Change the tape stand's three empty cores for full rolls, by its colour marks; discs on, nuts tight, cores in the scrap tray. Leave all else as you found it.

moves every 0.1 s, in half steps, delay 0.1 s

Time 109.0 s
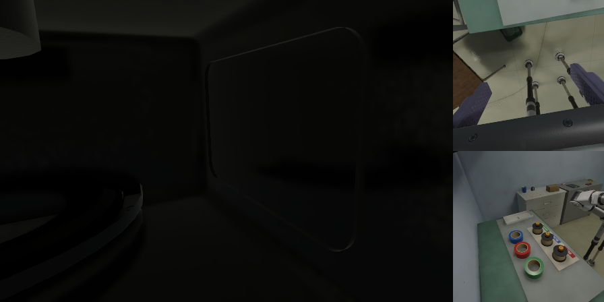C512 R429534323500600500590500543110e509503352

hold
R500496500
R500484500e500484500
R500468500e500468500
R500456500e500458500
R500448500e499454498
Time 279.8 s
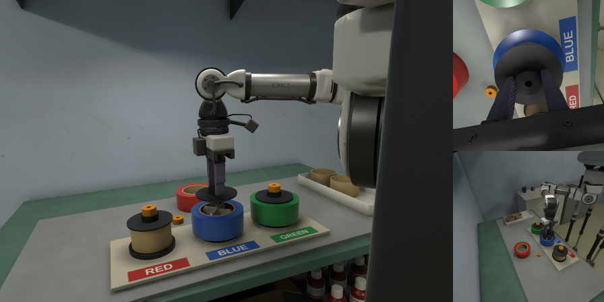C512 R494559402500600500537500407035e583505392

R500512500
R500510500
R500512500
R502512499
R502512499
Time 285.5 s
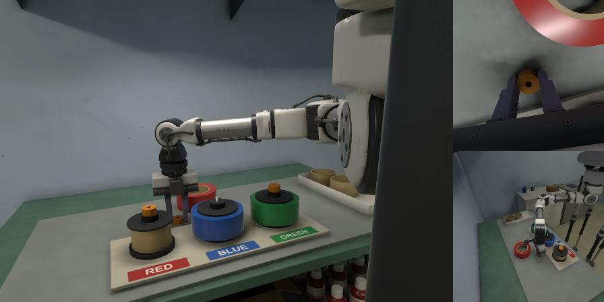C512 R467586423500600500597500525027e554521402

R503464496500496500500
R514438488500478500500
R527422479500460500500
R544424468500452500500
R558434459500450500500
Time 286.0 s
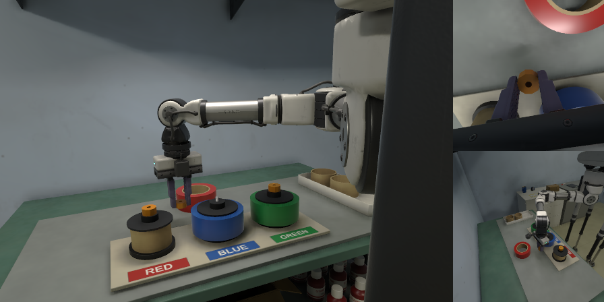C512 R473569418500600500587500549027e561512400

R564442454499450498500
R565446451499450498500e563482479
R566452450499448498500e564492476
R566462450499450498500e560492473
R549494464499460498500
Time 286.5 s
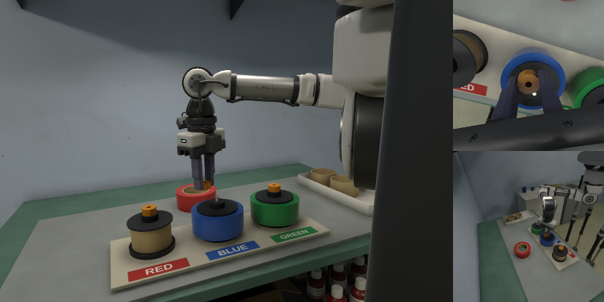C512 R490555405500600501555500583027e579507394

R527524479497472499500
R512524492497486499500
R504510498500496500500
hold
hold
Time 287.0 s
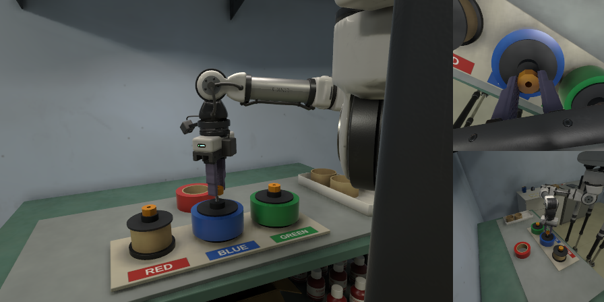C512 R494559402500600500544500590027e583510392

R498506501
R499512503
R501516502
R500516500
hold
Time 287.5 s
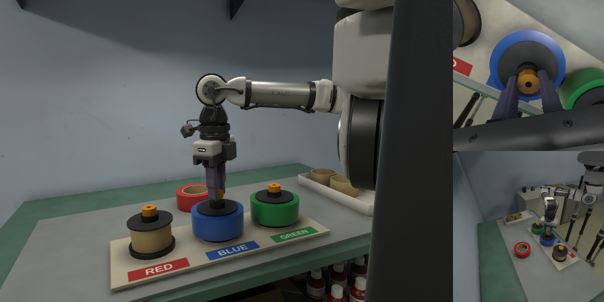C512 R494562403500600500544500590027e583511392

R500502500
hold
hold
R500500500500546500500
R500502500500594500500
R500502500500612500500
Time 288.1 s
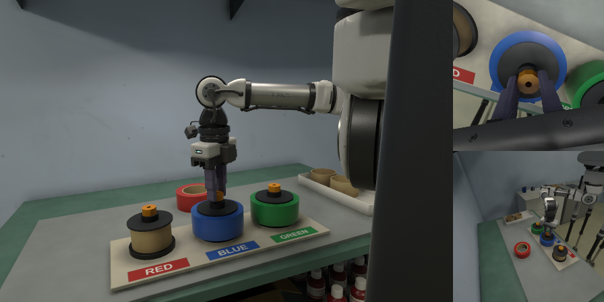C512 R494562403500600500571500570027e583510392

R500502500500612500500
R500502500500612500500e500494500
R500502500501612502500
R500502500501612502500
R500502500501612502500
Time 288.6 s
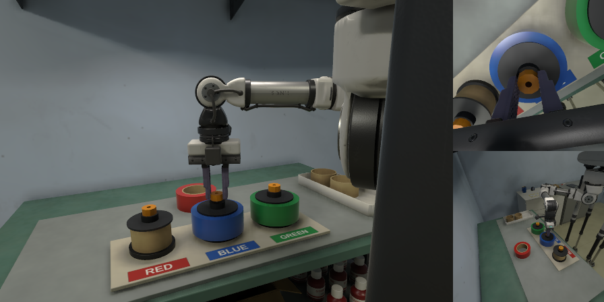C512 R494562403500600500596500472027e582507392

R500502500501612502500
R500502500501612502500e502496499
R500502500501612502500
R498502501501614502500
R498502501501614502500
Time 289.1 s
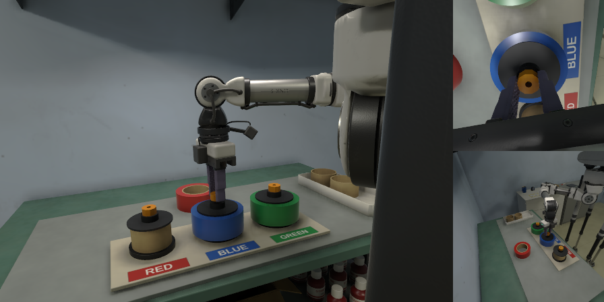C512 R494562402501600500523499403027e582505392

R498502501501612502500
R498502501501612502500
R498502501501612502500e505492497
R498502501503612501500
R498502501503612501500
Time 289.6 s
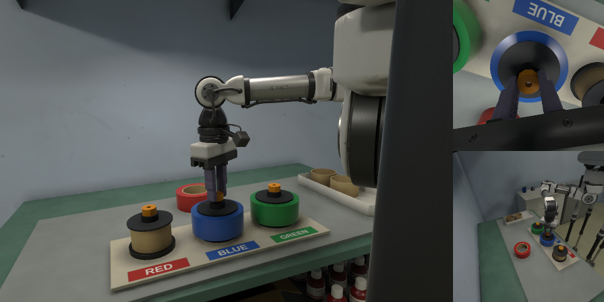C512 R494562402501600499427500432027e582501392

R498502501503614501500
R499502503503614501500
R499502503503612501500
R499502503503612501500e503486496
R499502503503612501500
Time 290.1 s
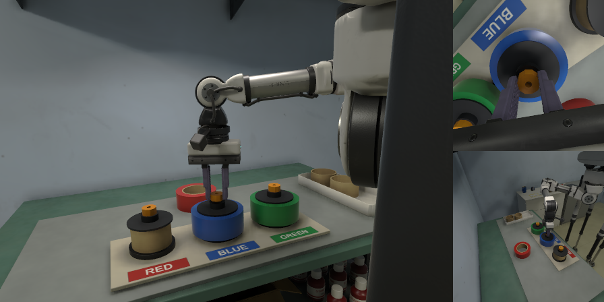C512 R494562402500600499405500530027e582496391

R501502502502612499500
R501502502502612499500
R501502502502606499510
R501502502502566499509
hold
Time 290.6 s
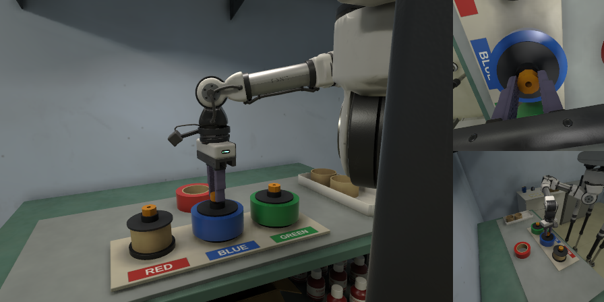C512 R494562402500600500466500594027e582491390

R500502500500504500500
hold
hold
R500498500502490499500
R500500500502452499500e504514503
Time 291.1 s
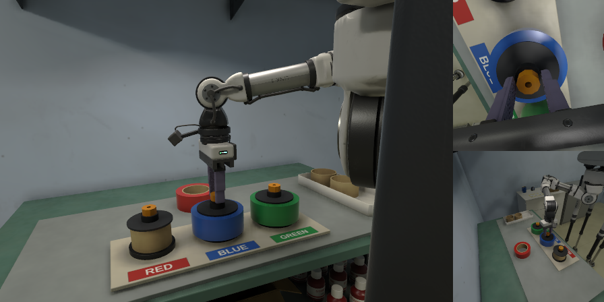C512 R494563403500600500465500594036e582491390

R500500500500410500500
R500500500499392498500
R500500500502388499500
R500500500502388499500
R500500500500388500500e502524504
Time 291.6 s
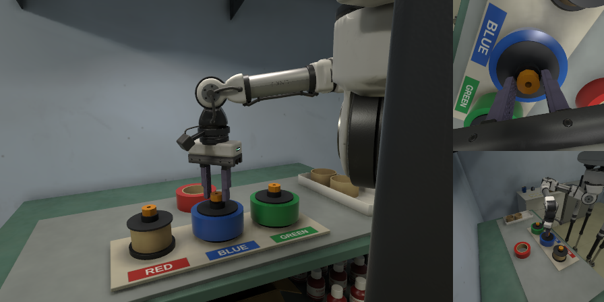C512 R494563402500600500403500526036e582496391

R500500500499388498500
R500500500500388500500
R500500500500388500500
R500500500502388499500
R500500500502388499500
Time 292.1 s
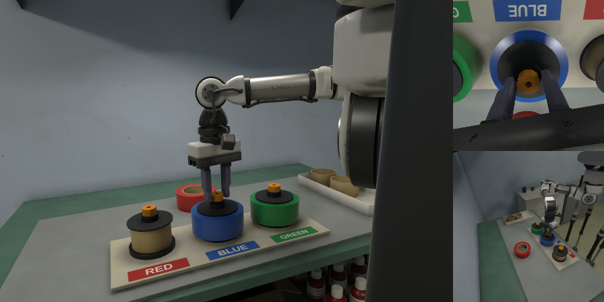C512 R494563403500600500430500429036e583501391

R500500500500388500500e501520502
R500500500499388498500
R500500500500388500500
R500500500500388500500
R502500499502388499500
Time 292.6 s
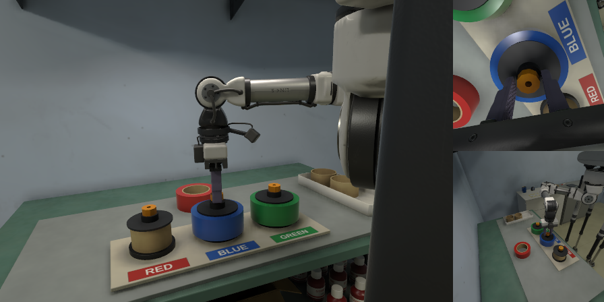C512 R494562402500600500528500404036e583505392

R500500500502386499500
R500500500499386498500
R500498500499388498500e501516502
R500498500500388500500
R500500500500388500500
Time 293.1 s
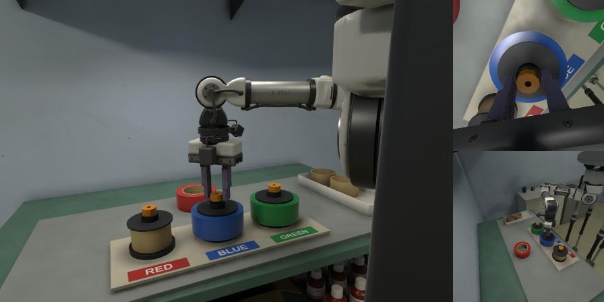C512 R494562402500600500597500477036e583508392

R500500500502388499500
R499500498502388499500
R499500498499388498500
R500500500499388498500
R500500500500396500464
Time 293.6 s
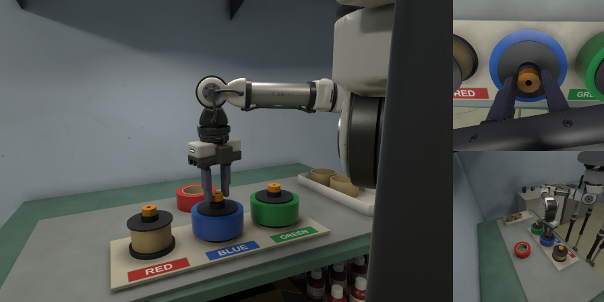C512 R494562402500600500568500574036e583510392

R500500500500434500500
hold
hold
hold
R499500498500500500500
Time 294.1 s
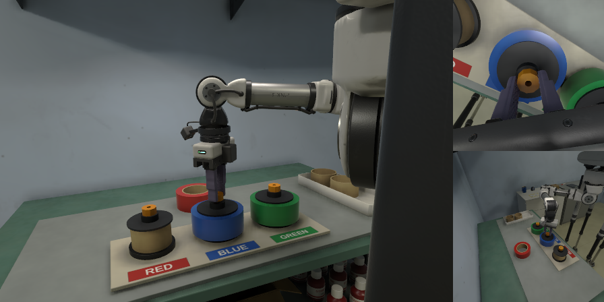C512 R494562402500600500544500590027e583510392

hold
hold
R500500500500546500500e498506501
R500500500500594500500
R500500500500612500500
R500500500500612500500
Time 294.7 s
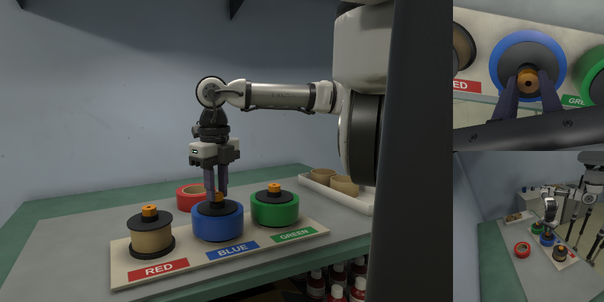C512 R494562402500600500584500553027e583510392

R500500500501612502500
R500500500501612502500
R500500500500612500500
R500500500501612502500
R502500499501612502500
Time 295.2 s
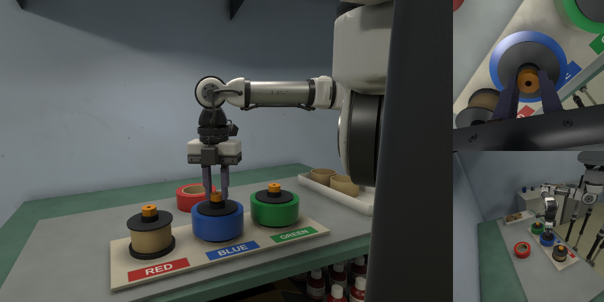C512 R494562402500600500588500453027e582507392

R502500499501612502500e499496498
R502500499501614502500
R502500499501614502500
R502500499501612502500
R502500499501612502500
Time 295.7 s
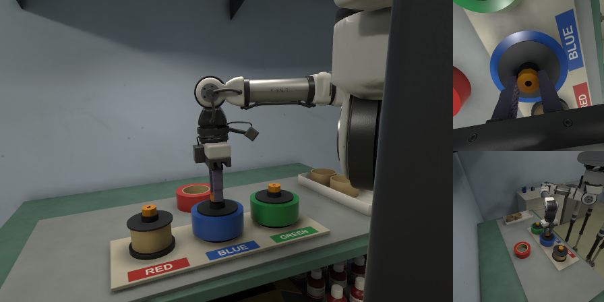C512 R494562402501600500502500400027e582504392

R502500499501612502500
R502500499501612502500e505494497
R502500499501612502500
R501500497501614502500
R501500497501614502500
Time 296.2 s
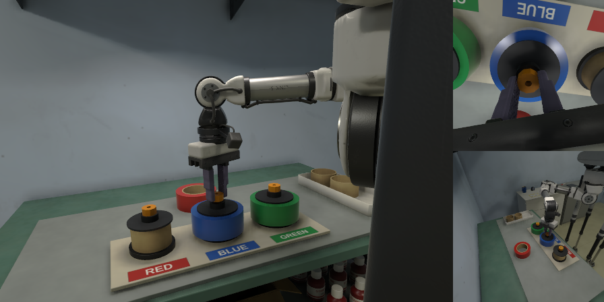C512 R494562403500600499414500449027e582501391

R501500497500612500500
R501500497500612500500
R501500497500612500500e501486497
R501500497500612500500
R501500497501612502500
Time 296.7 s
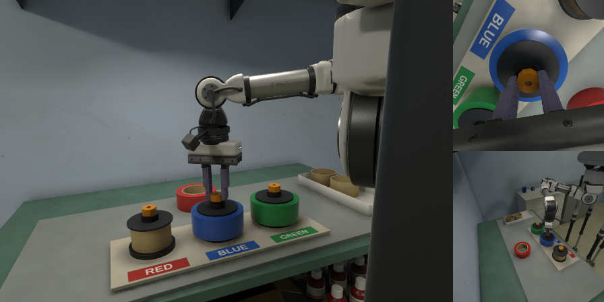C512 R494562403500600499413500550027e582496391

R501502497501612502500
R501502497501604502510
R499500498501566502509
R499500498500524500500
hold
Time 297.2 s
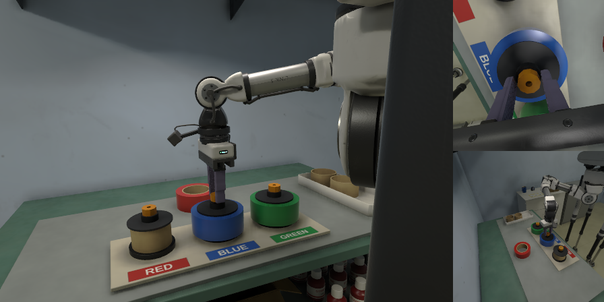C512 R494562402500600499467501595037e581491390

R500500500501492502500
R500500500501452502500
R500500500500410500500e505524504
R500500500502392499500
R500502500502388499500
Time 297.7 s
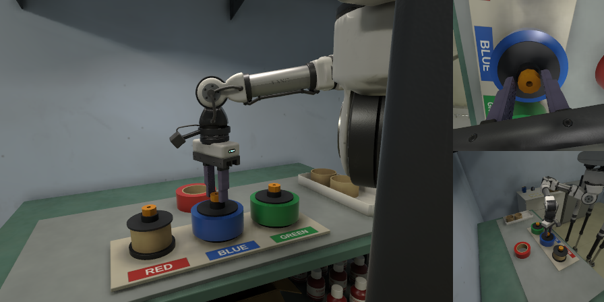C512 R494562402500600500422500563036e582495390

R500500500499388498500
R500500500499388498500
R500500500500388500500e504524503
R500500500500388500500
R501500502502388499500
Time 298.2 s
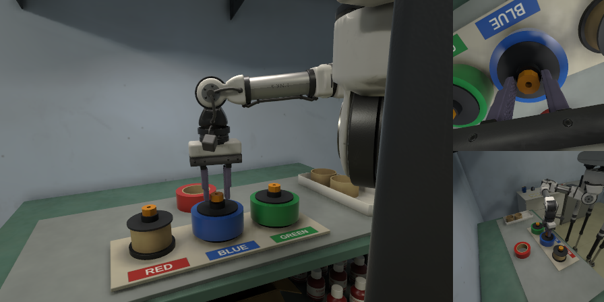C512 R494563402500600499407500464036e583500391

R500500500502388499500
R500500500500388500500
R500500500500388500500
R500500500500388500500
R500500500500386500500e501520502
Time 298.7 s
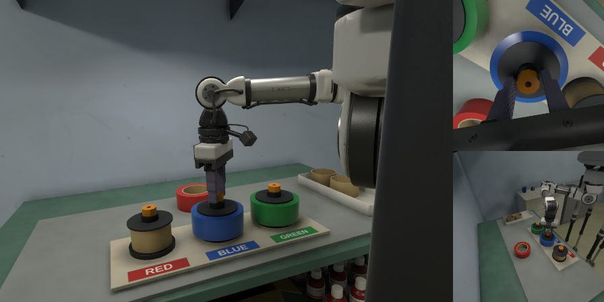C512 R494563402500600500486500401036e583503392

R500500500502388499500
R500502500501388497500
R500500500499388498500
R500500500500388500500
R500500500500388500500
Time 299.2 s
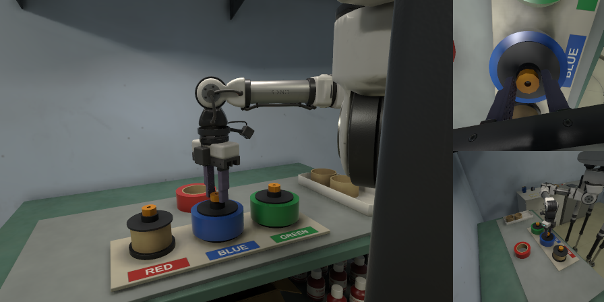C512 R494563402500600500579500439036e583507392

R500500500500388500500
R500500500500388500500e498516501
R500500500502388499500
R500500500502386499500
R500500500501386497500
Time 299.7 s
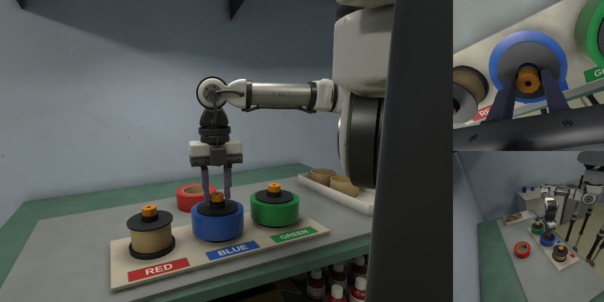C512 R494563402499600500592500539036e583510392

R500500500499388498500
R500500500499396498464
R500500500500436500500
R500500500500476500500
hold
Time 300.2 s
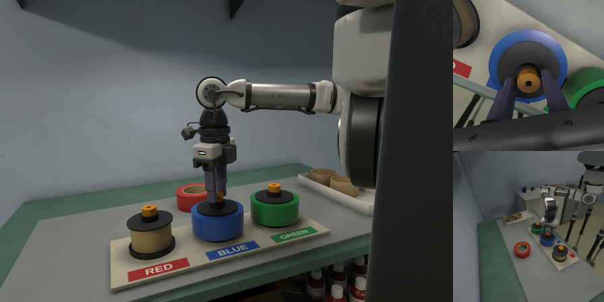C512 R494563402500600500543500590035e583511392

hold
hold
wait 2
R499500498500548500500e498504501
R499500498500594500500
R500500500501610502500
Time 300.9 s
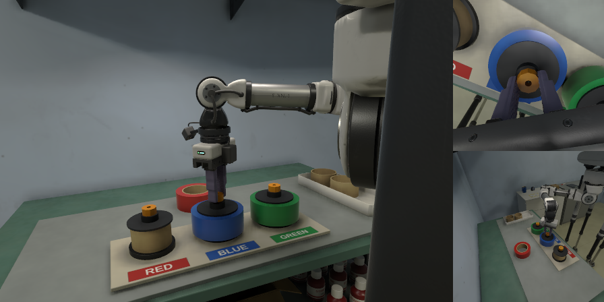C512 R494563402500600500564500577027e583511392

R500500500501612502500
R500500500500614500500
R500500500501612502500
R500500500501612502500e502498499
R500500500501612502500
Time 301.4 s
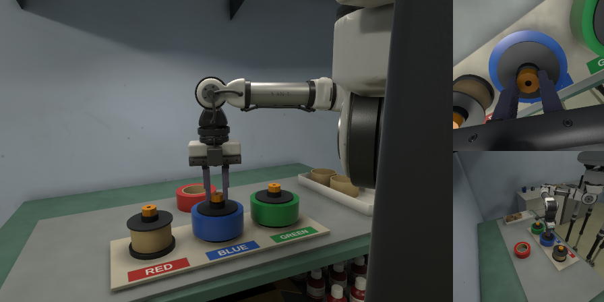C512 R494563402500600500599500483027e582508392

R500500500501612502500
R502500499501614502500
R502500499501614502500
R502500499501612502500
R502500499501612502500
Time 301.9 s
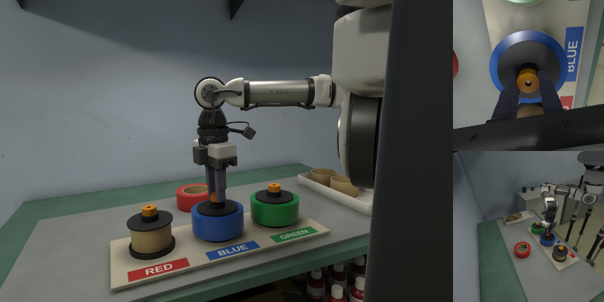C512 R493563402501600500533499406027e582505392

R502500499501612502500e505494497
R502500499501612502500
R504500498500612500500
R504500498500614500500
R503500496500614500500
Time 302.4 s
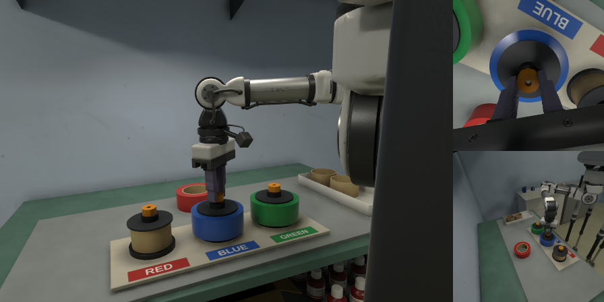C512 R493563403500600500434500424027e582502392

R501500497500612500500
R501500497500612500500
R501500497501612502500e503490496
R501500497501612502500
R501500497501612502500
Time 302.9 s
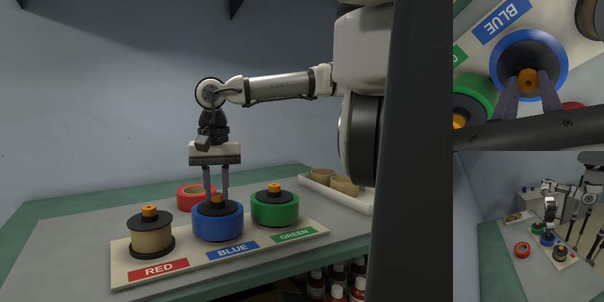C512 R494563403501600500402501520027e582497391

R501500497501612502500
R501500497501612502500
R499500498501606502510
R499500498501566502509
R499500498501524502500
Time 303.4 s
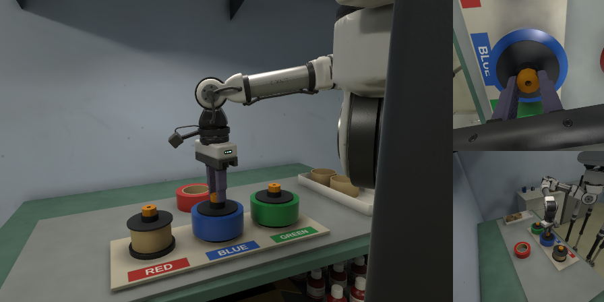C512 R494563402501600499463501593029e582492390

hold
R500500500500492500500
R500500500500452500500e504516503
R500500500500410500500
R500500500500390500500
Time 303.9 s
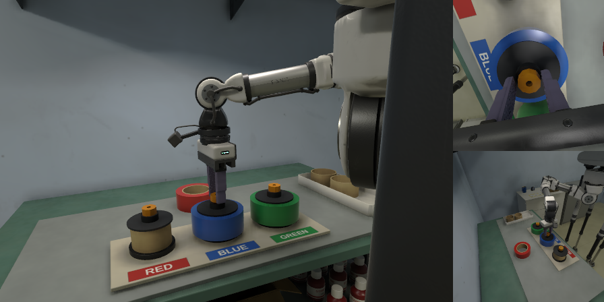C512 R494563402500600499446500584036e582495390

R500500500502388499500
R500500500502388499500
R500500500500388500500
R500500500500388500500e502526504
R500500500500388500500
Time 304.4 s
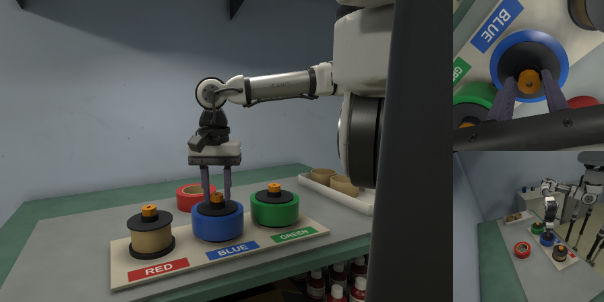C512 R494563402500600500400500494036e583500391

R500502500499388498500
R500500500502388499500
R500500500502388499500
R500500500500388500500
R500500500500388500500
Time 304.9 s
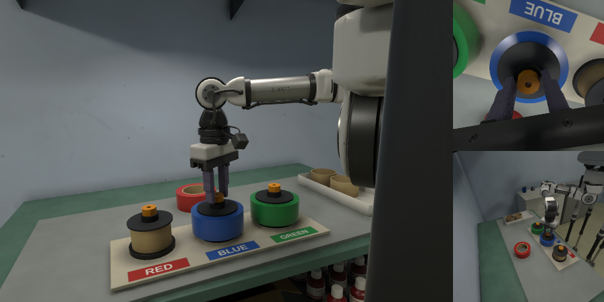C512 R494563402500600500456500410036e583503392

R500500500500388500500
R500500500499388498500e499518503
R500500500501388497500
R500500500502386499500
R500500500500386500500
